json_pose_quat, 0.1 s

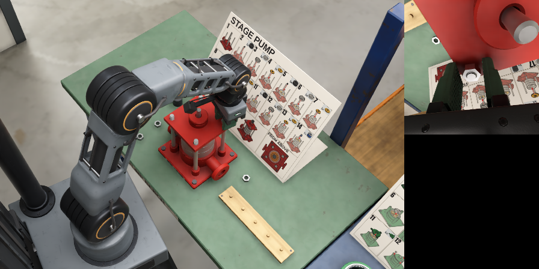R 459 107 197, 0 1 -100, 1 100 1, 28. Base. Camera 45 -479 1254, 27 46 -85, 88 -48 2
{"arm": {"position": [0.459, 0.107, 0.197], "rotation": [0.002, -0.003, -1.000, -0.004], "gripper": 0.028}, "base": [0.000, 0.000, 0.000]}

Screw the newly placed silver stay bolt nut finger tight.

{"arm": {"rotation": [0.001, 0.242, -0.970, 0.001]}}
